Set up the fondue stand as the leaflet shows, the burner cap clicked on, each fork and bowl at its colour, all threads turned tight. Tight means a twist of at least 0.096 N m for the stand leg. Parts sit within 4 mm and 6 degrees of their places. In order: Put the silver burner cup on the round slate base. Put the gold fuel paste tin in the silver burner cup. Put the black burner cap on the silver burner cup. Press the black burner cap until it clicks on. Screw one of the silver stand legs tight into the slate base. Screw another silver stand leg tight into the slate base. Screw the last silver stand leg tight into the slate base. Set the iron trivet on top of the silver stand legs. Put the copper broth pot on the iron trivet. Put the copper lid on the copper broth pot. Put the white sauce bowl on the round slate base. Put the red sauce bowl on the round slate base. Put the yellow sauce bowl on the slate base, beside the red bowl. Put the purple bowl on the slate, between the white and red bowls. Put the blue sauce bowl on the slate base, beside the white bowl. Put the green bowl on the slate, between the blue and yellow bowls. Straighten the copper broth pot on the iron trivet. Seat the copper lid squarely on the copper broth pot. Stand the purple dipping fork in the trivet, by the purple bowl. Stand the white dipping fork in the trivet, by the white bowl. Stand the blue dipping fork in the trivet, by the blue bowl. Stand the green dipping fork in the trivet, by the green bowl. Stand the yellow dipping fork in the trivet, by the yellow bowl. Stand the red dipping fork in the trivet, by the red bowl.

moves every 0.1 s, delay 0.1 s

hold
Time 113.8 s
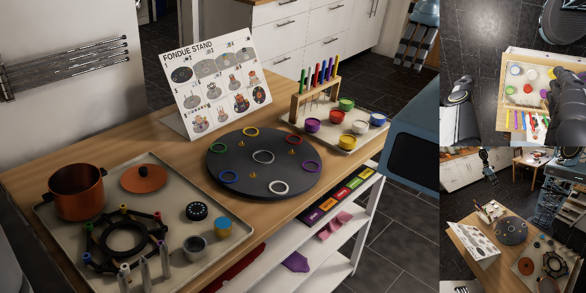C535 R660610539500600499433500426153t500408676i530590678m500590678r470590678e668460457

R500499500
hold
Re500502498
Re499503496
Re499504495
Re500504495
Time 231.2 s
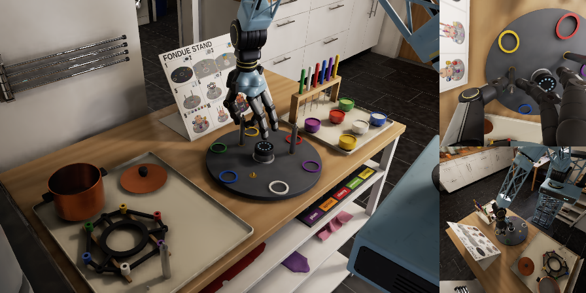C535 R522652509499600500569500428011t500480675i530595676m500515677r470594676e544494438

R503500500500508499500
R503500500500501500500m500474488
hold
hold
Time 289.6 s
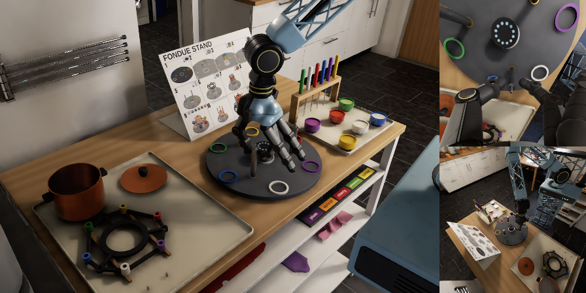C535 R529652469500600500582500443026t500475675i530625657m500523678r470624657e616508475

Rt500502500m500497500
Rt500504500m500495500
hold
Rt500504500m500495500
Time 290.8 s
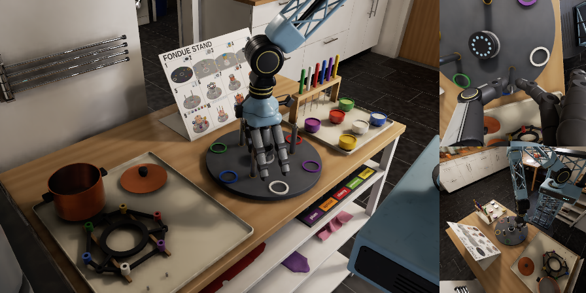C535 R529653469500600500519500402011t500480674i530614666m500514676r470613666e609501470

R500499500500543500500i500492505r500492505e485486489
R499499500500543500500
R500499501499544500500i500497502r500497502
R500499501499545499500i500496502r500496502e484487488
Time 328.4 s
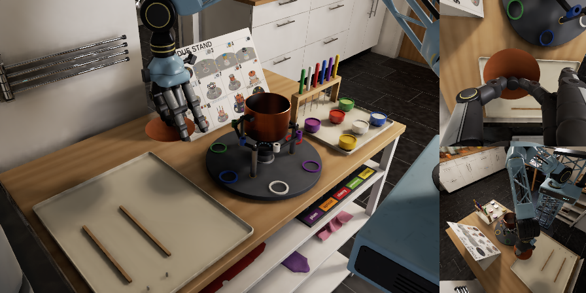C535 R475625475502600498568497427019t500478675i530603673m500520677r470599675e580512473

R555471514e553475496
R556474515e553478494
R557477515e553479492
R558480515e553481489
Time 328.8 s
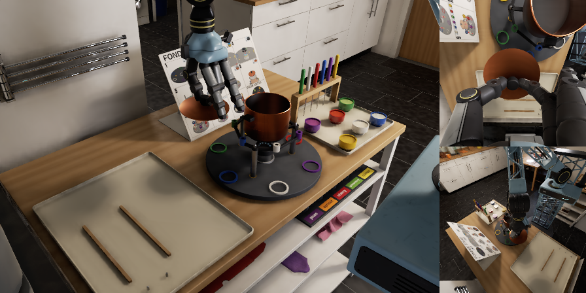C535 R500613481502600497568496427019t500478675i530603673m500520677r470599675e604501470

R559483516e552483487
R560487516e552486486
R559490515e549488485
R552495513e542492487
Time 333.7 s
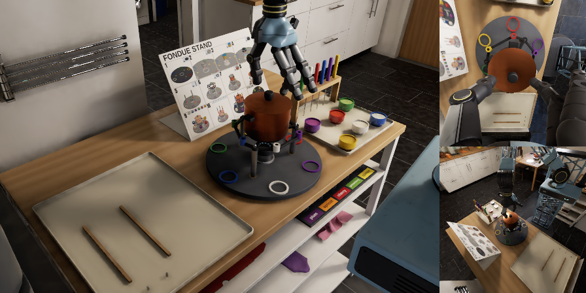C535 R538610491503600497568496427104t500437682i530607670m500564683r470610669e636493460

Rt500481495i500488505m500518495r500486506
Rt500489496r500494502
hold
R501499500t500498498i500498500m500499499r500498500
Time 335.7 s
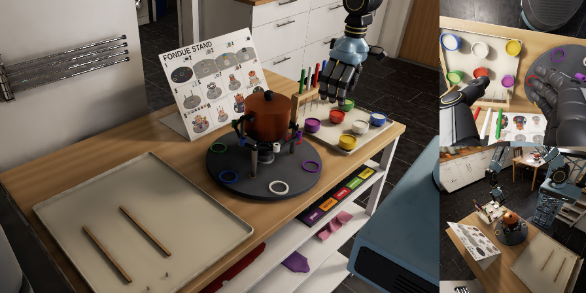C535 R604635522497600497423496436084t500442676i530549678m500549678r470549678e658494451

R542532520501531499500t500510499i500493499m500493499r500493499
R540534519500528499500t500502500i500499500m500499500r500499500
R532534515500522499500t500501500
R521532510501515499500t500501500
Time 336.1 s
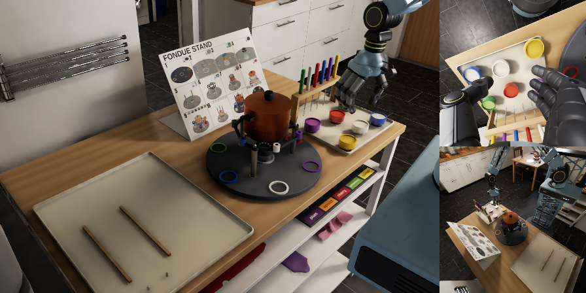C535 R622650530497600498403497476074t500449676i530545678m500545678r470545678e661502457

R510525505501508499500t500502500
R502518501i500501500
R500512499
R499507499
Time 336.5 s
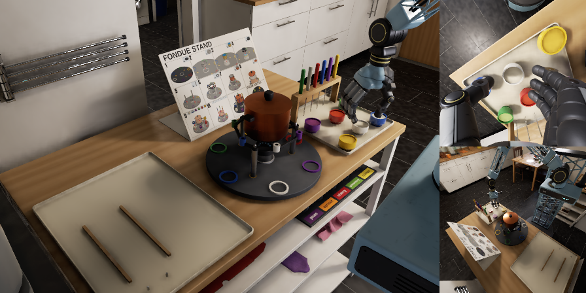C535 R626660532498600499401497487074t500450676i530547678m500547678r470547678e660507461

hold
R499500500
hold
hold
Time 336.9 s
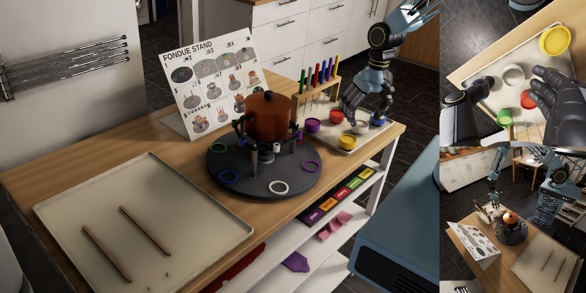C535 R626661532498600500401498487074t500450676i530547678m500547678r470547678e660507462

hold
R500507500
R499515500
R499518501e502513507
R500516501
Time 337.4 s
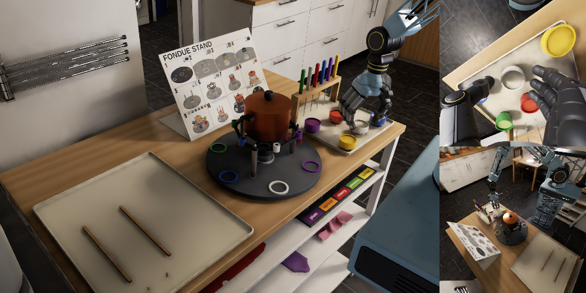C535 R626666533498600499401498487074t500450676i530547678m500547678r470547678e660511464

R500511500
R500505500
R499502500
hold
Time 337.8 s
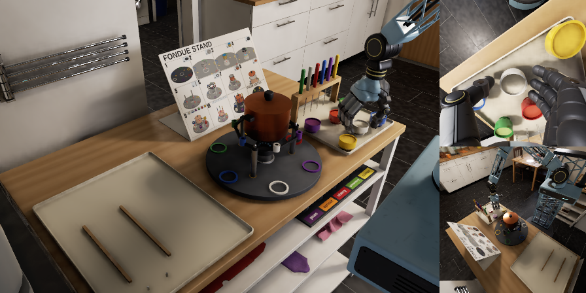C535 R626669533498600500401498486074t500450676i530547678m500547678r470547678e660513465

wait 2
Rt500504500i500496500m500497500r500496500
Rt500507500i500493500m500493500r500493500
R500500500500499500500t500510500i500490500m500490500r500490500
Rt500512500i500489500m500488500r500489500
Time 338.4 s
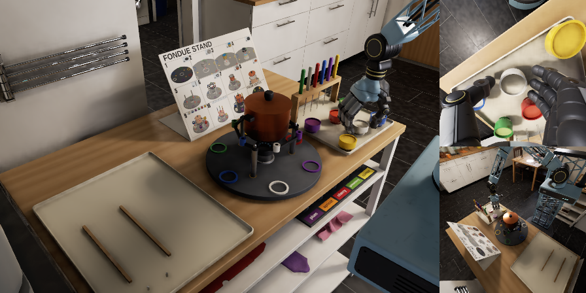C535 R626669533498600500401498486067t500454676i530543678m500543678r470543678e660513465

Rt500504500i500498500m500499500r500498500
Rt500512498i500494499m500494499r500494499
Rt500520495i500490498m500490498r500490498
R500499499500499500500t500525492i500487497m500487497r500487497
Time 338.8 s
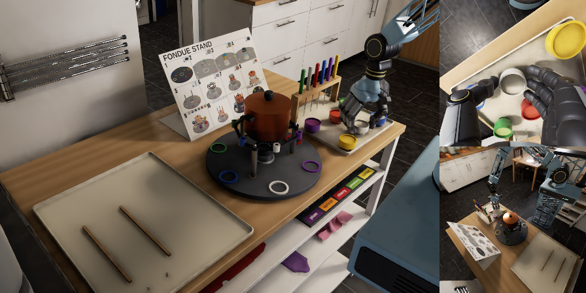C535 R626669533498600500401498486052t500463675i530536678m500537678r470536678e660513465

Rt500519494i500491498m500486497r500491498
Rt500516496i500493499m500482497r500493499
R499493499500501500500t500510498i500495500m500483498r500497500
R497484495t500507499i500498500m500485498r500499500
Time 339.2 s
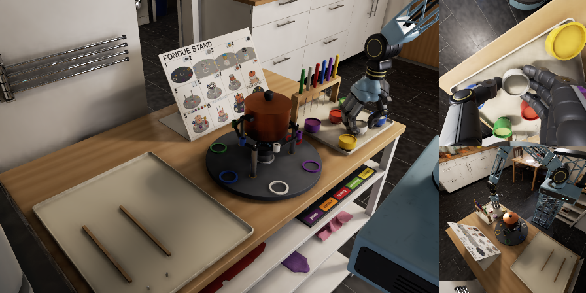C535 R626669532498600499401498485049t500468674i530527676m500541678r470526676e660512465

R492476484500501500500t500504500i500501501m500487499r500502501
R487471473t500503500i500502500m500489498r500503501
R482469463500500500500t500502500i500503501m500490499r500504501
R478469456500499500500t500501500i500503501m500491499
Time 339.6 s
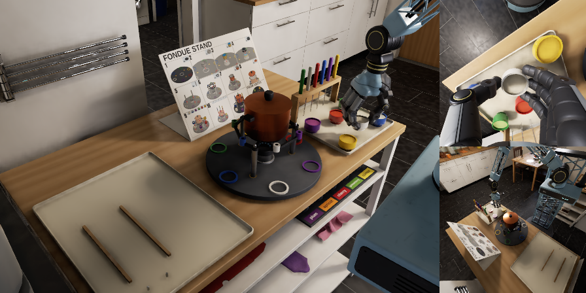C535 R621658524498600500401498486050t500466676i530528677m500539679r470528677e656499457

R474471453t500501500i500503501m500492499e487464473
R472472453499499501500t500501499r500502500e487467473
R471474453t500501500i500502500m500494499e483468474
R467476454499499500500e479470475
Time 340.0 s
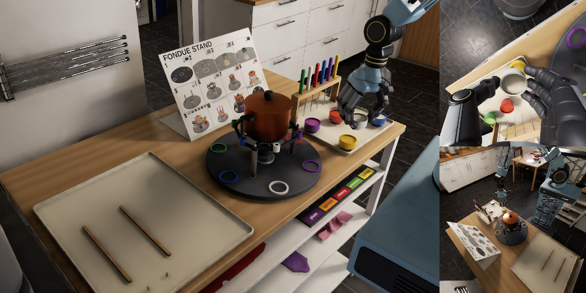C535 R610646504498600501401498485051t500463676i530531678m500538679r470530677e648483445

R464478455499498500500t500503500m500494499
R462479457t500505499i500499499m500493498
R460481459r500499500
R457483461499499500500i500499500
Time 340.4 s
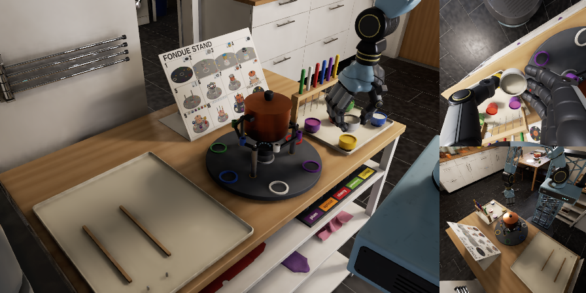C535 R594637485498600501401498483051t500463676i530531678m500537679r470531677e636471434

R453485463
R451487466499499501500t500506499
R449490468499499501500e476494495
R448495470499499501500t500505499e476498502
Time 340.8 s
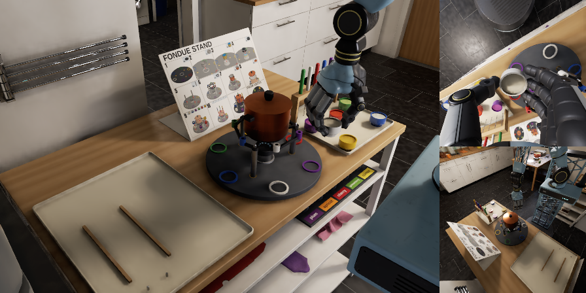C535 R574631469498600501402498482051t500463676i530531678m500537678r470530677e623465428

R447502472499499501500e480507515
R448510474499498501500t500504499m500494499e488518529
R459522479i500501500r500501500e490528542
R470533486t500503499e487533547
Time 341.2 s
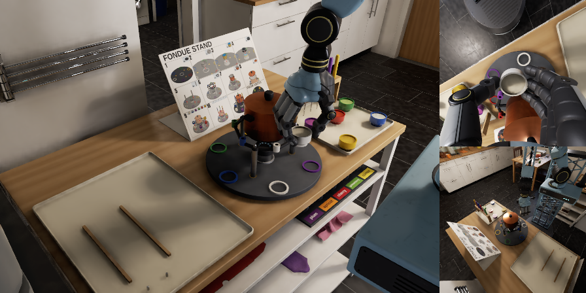C535 R552633457498600500402498480051t500463676i530531678m500537678r470530677e615471439

R483541492499500501500e480532542
R494544497e474528532
R500535499t500505499i500499500m500493499r500499500e477519521
R501522499t500507499i500498500m500492499r500498500
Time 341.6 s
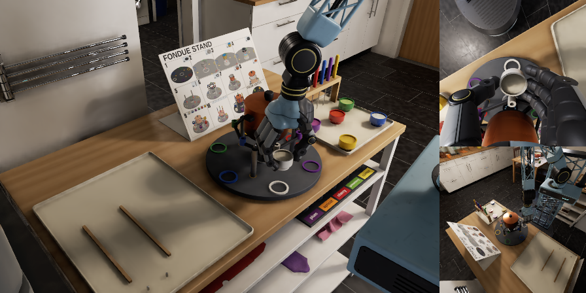C535 R545651455498600499402498480051t500463676i530531678m500537679r470531677e605483454

R502511500
R501506500
Rt500505499m500493499
Rt500503499i500501500r500501500
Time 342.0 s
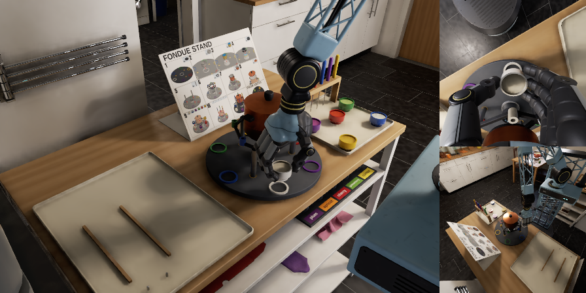C535 R546656455497600499402497480051t500464676i530530678m500538679r470529677e602485456

Rt500502500i500502500m500494499
Rr500502501
R500500500t500502500
hold
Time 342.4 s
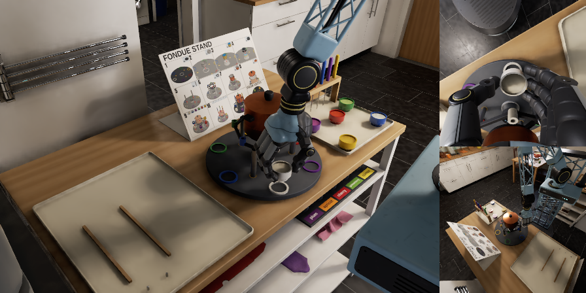C535 R546656455497600500402497480051t500463676i530531678m500537679r470531678e602485456

hold
R500510500
R500520500
R500522500t500502499
R500518500e488513510
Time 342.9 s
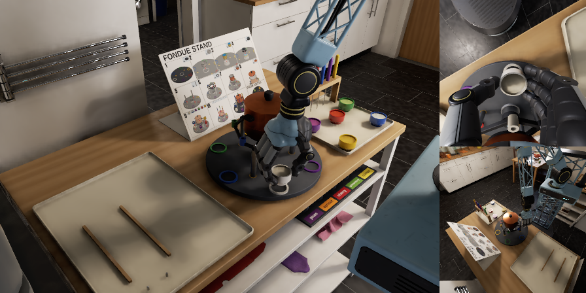C535 R545662455497600499402497480051t500463676i530531678m500537679r470531678e596489459

R501512500
R501508500t500504499m500494499
Rt500505499i500499499m500492498r500499499
Rt500505499r500498499
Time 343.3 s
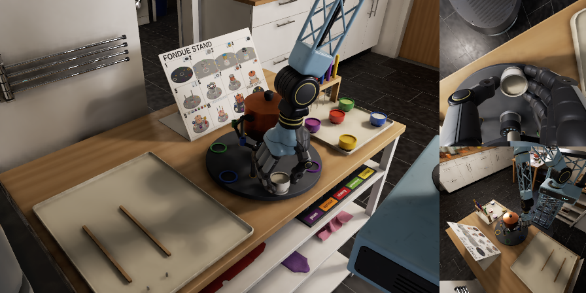C535 R545667455497600500402497480052t500463676i530531678m500538679r470531678e594492461

Rt500505499i500499500
R500500500t500505499m500491498
Rt500506499i500499500m500490498
hold
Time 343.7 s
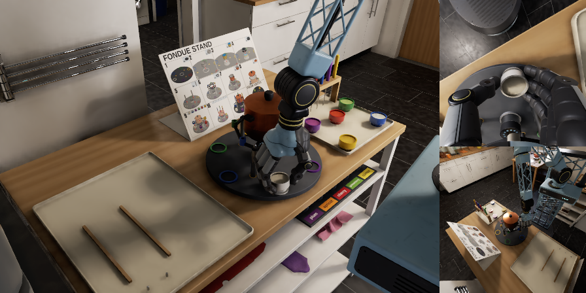C535 R546667455497600500402497480051t500464676i530530677m500538678r470530677e594492461

Rt500505499m500492499
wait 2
R500494500t500504499
R500488500
R500487500
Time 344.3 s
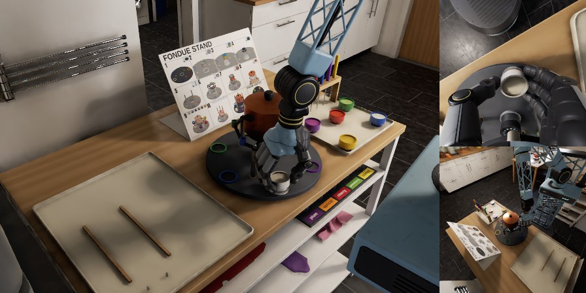C535 R545664455497600500402497480051t500464676i530530677m500538679r470530677e595490460

R501491500
R500494501
R500496500
hold
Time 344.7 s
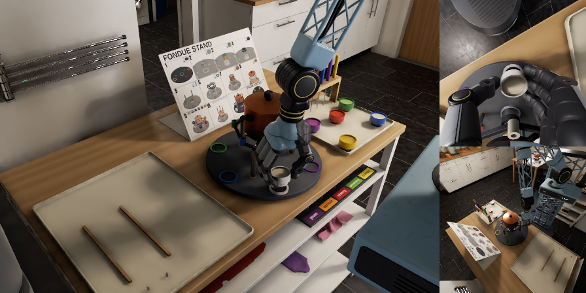C535 R546661455497600500402497480051t500464676i530530677m500538679r470530677e597488458

R500499500
hold
hold
hold
R500506501503500503500t500505499m500491498
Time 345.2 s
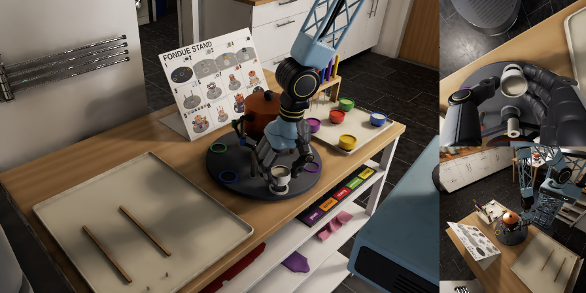C535 R546661455497600500402497480051t500464676i530530677m500538679r470530677e598488458

R501511499504500505500e469494488
R501511496503500505500e474497492
R501510498502500503500e488504501
R502508499501500502500e498507506
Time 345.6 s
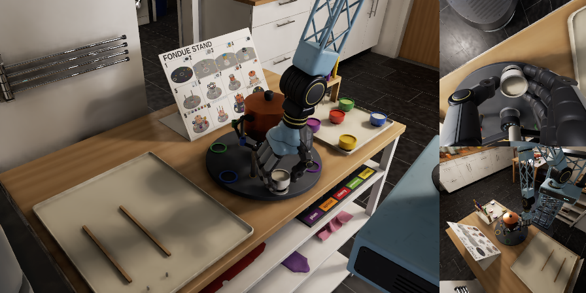C535 R545665455491600504402492480051t500464676i530530677m500538678r470530677e588488456

R501506499e502507507
R500503499e502505505
Re501502502
hold
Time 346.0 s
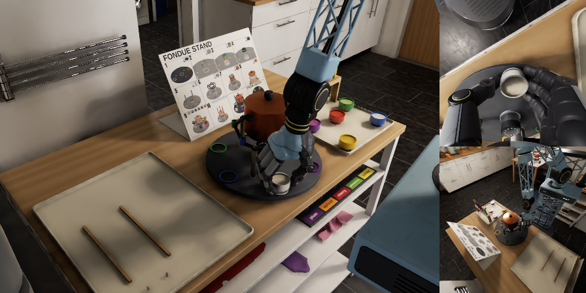C535 R546667455490599505402491480051t500464676i530530677m500537678r470530677e589489458

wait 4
R500501500t500503499m500495499
Rt500501500m500499500
Rt500499500i500501500m500501500r500501500
hold
Rt500499500i500502500m500501500r500502500
R500498500500501500500t500498500i500502500m500501500r500502500
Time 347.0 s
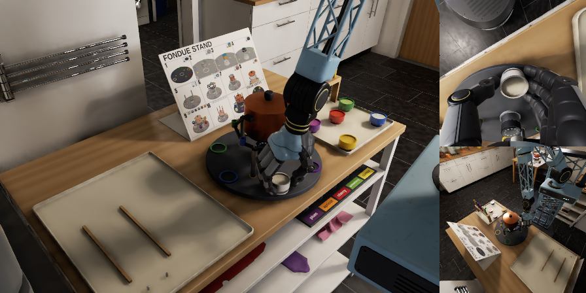C535 R546667455490599505402491480054t500462676i530531677m500539678r470531677e589490458

R501488500500500500500t500495500i500505500m500504500r500505500
R500478500t500492500i500511500m500508500r500511500e487473468
R499474500t500489500i500514500m500511499r500514500e493472467
R499475501i500512501m500508500r500512501e510479478
